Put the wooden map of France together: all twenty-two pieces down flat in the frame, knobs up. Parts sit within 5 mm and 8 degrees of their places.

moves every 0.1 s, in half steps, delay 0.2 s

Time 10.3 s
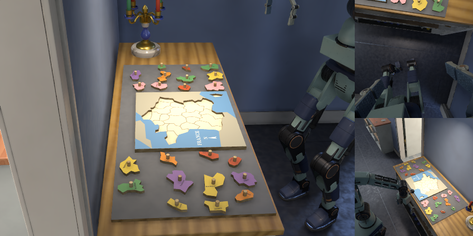C534 R614648657500600501455500589138e691538641

hold
B504500496
B514500487
B527499474
B540498462
B549497452
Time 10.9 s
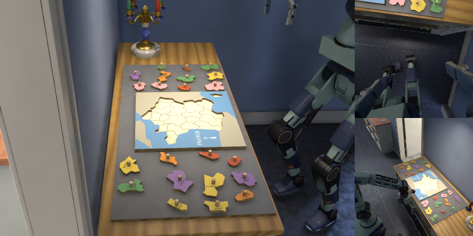C534 R611647657500600500457499590138e688538640

B556496445
B561496441
B562496440
B559496443
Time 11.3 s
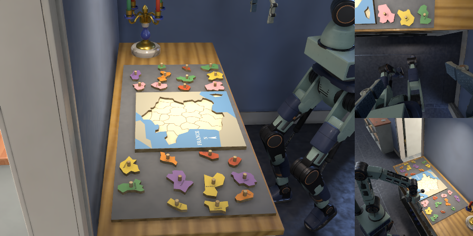C534 R593648662500600500471500596138e669538634

B552496449
B543497457
B532498468
B520499481
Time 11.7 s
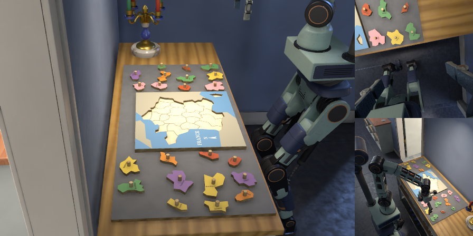C534 R574648670500600500488500599138e644538630

B508500492
hold
hold
hold
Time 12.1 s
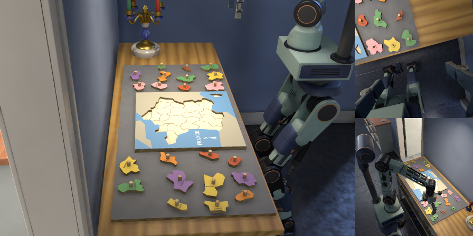C534 R569648674501600500493500600138e634538630

hold
hold
R500502500500500500460
R497508500500500500460
R492520500500498500460
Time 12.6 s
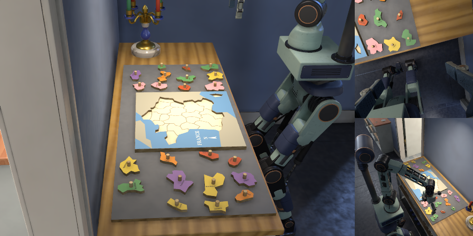C534 R569648673500600500493500600138e634538630

R483540496500496500460
R473560495500496500460
R465580494500494500460
R459594494500492500460
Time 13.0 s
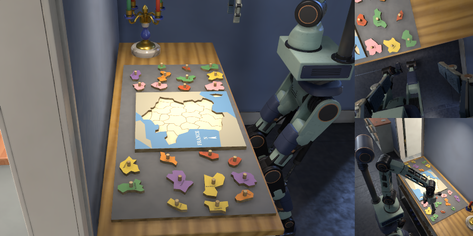C534 R567652673500600500491500600106e630538632

R459596494501492501460
R458598493501492501461
R458596493501492501500
R459596494501492501500
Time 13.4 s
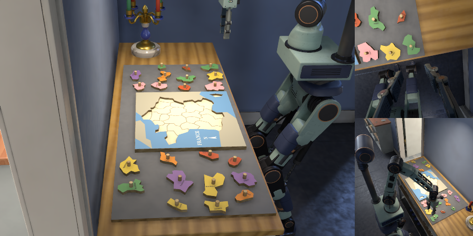C534 R559672672501600500486500599048e613542640

R463586496500494503500
R469570496500494503500
R476540498
R483512496501496501500
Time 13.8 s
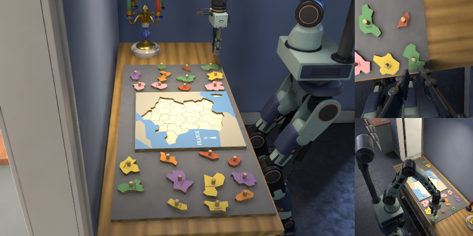C534 R550692670501600500481500598024e594550647

hold
R497498500
hold
hold
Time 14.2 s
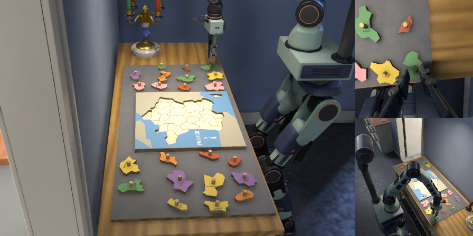C534 R546697670500600501478500597024e589554648

hold
R503510503
R504520507499500501500
R503530506
R501534501
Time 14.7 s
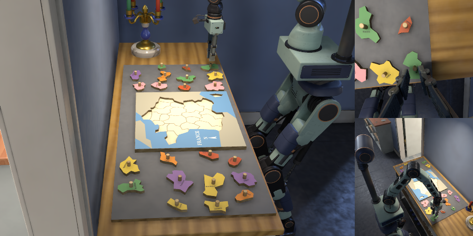C534 R546698670500600501478499597024e589554649

R500532500
R500524500500500500476
R501512501
hold
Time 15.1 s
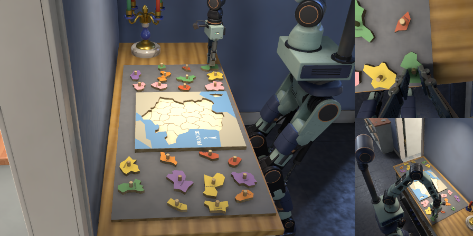C534 R547705670499600500478500597024e585558652

hold
hold
hold
R500496500
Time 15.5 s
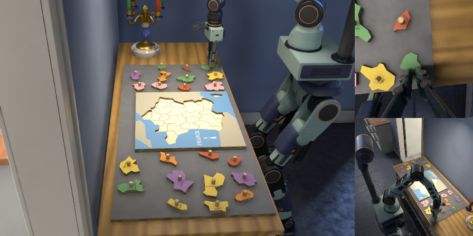C534 R547706671499600500478500597010e584559653

R500476500
R500456497
R498448489500502500500
R492454477500506500500
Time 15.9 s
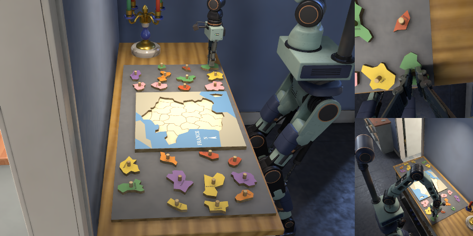C534 R547704671499600500478500597010e585558652

R485466451499512499500
R477478426499516499500
R468488404501520499500
R465496388500526500500
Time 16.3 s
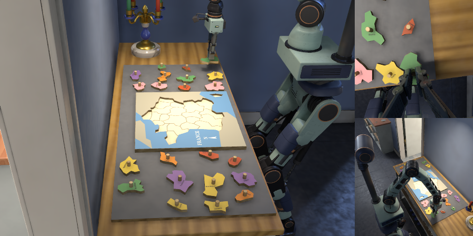C534 R545695665499600500482500598010e591552646

R464500384500528500500
R465500383497526500500
R464500384497526500500
R464500384499526501500
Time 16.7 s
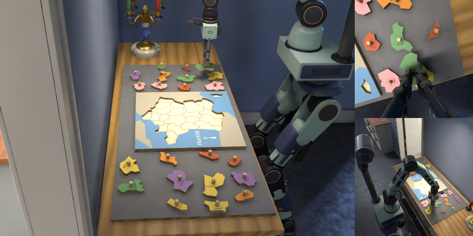C534 R538693642500600501501499600010e588552632

R464500381499526501500
R464500381499528501500
R464500381499528501500
R465498383500526500500
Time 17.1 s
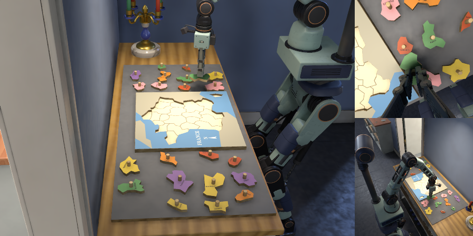C534 R530693616500600500520500598010e585555618

R464498381500528500500
R464500381499528501500
R464500381499526501500
R465500385499526501500
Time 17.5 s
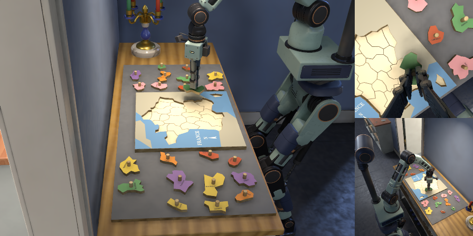C534 R522693590501600501540499591010e582561603

R465500383499526501500
R465500383499526501500
R469500398499524501500
R472502411499520501500
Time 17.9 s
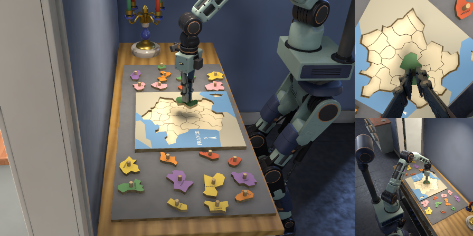C534 R514693564501600501558499581010e579570589

R480510434499514501500
R486520456499510501500
R492526477499506501500
R496526493
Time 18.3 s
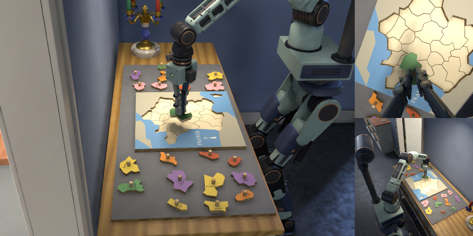C534 R508694545501600501570499572010e577581578

R499516499
hold
hold
hold
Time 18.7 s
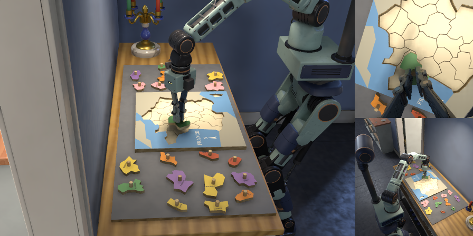C534 R507699542500600500572500570010e575586576

hold
R497504500
R494508500500502500500
R494510500
R497508500
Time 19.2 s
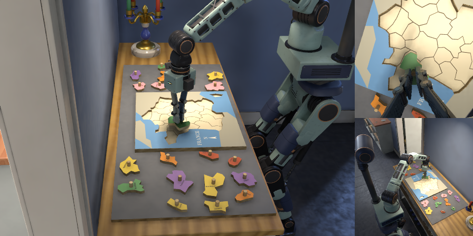C534 R507699542500600500572500570010e575586576

R500510500
R500514500
R500518500
R500516500
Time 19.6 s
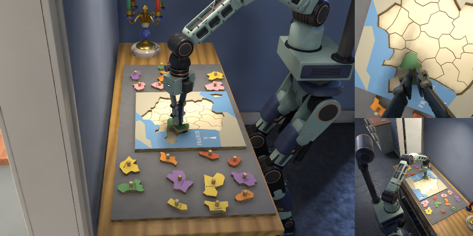C534 R506702542500600500572500569010e574588576

R501510501
hold
hold
hold
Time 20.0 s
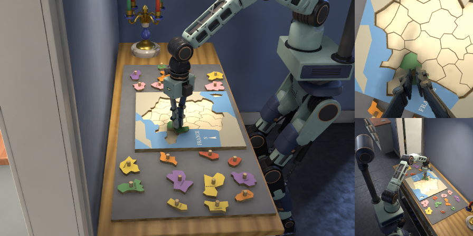C534 R506705542500600500572500569010e574590576

R500500500500500500513
hold
hold
hold
R500496500
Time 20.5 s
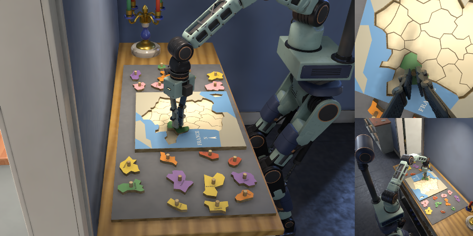C534 R506704542500600500572500569016e574589576

R500480500
R499466501500498500500
R500468508500492500500
R502480520500484500500
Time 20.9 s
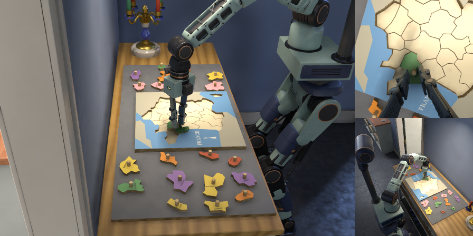C534 R506703542500600500572500569023e574588576

R505488541500468500500
R506492563500450500500
R509496584501432499500
R509500598501420499500
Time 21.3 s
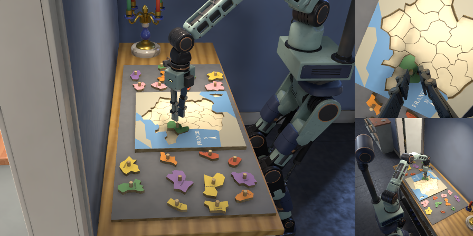C534 R507698547500600500562500578023e575583580

R510500599500418500500
R512500601500416500500
R513500602501416499500
R512500601501416499500
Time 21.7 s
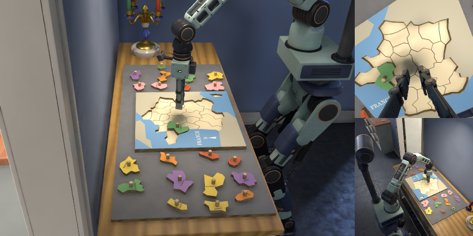C534 R509697566499600500510500599023e573574594

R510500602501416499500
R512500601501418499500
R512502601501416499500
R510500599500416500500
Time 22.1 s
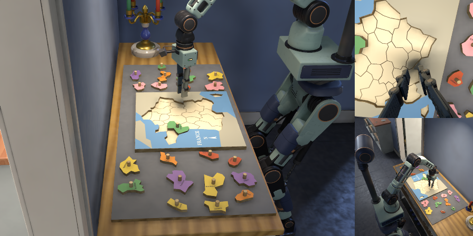C534 R511697589499600500449500586023e572567611

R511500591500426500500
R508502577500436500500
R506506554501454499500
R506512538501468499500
